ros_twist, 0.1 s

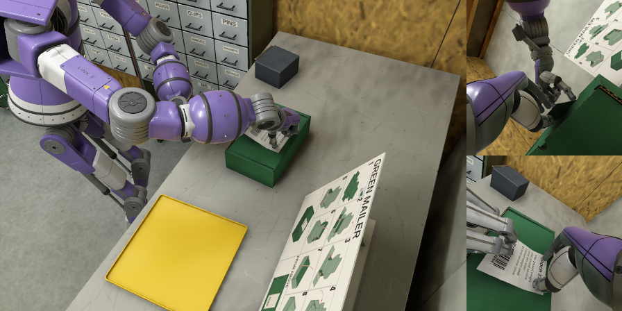R 606 -243 92, 1 0 -100, 70 71 0, 25, tips 15 19 125, 15 74 126, 6 43 74, -10 40 66. L 532 -196 106, 86 -5 -51, -47 32 -82, 12, tips 16 -32 124, 24 -60 125, 6 -60 125, -10 -40 61. Base. Camera 478 -971 914, -1 64 -77, 100 -4 -5

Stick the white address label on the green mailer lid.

right_twist: {linear: {x: 0.000, y: 0.000, z: 0.000}, angular: {x: 0.00, y: 0.00, z: 0.00}}
right_gripper: {position: 0.024}
right_thumb: {thumb_x: 0.000, thumb_y: 0.000, thumb_z: 0.000}
right_index: {index_x: 0.000, index_y: 0.000, index_z: 0.000}
right_middle: {middle_x: 0.000, middle_y: 0.000, middle_z: 0.000}
right_ring: {ring_x: 0.000, ring_y: 0.000, ring_z: 0.000}
left_twist: {linear: {x: -0.026, y: 0.018, z: -0.001}, angular: {x: 0.00, y: 0.00, z: 0.00}}
left_gripper: {position: 0.022}
left_thumb: {thumb_x: -0.004, thumb_y: 0.032, thumb_z: 0.000}
left_index: {index_x: 0.000, index_y: -0.031, index_z: -0.001}
left_middle: {middle_x: 0.000, middle_y: -0.029, middle_z: 0.005}
left_ring: {ring_x: 0.000, ring_y: 0.000, ring_z: 0.000}
cmd_vel: {linear: {x: 0.000, y: 0.000}, angular: {z: 0.00}}
